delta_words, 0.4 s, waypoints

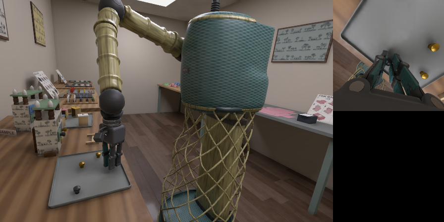R -182 356 582, -1 100 1, -82 -1 58, 15. Base. Camera 394, 2 25 97, 100 -6 0

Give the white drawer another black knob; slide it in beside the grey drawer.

R left 10 up 55 away 22 ccw 2 tipleft 1 close 15 B500500500
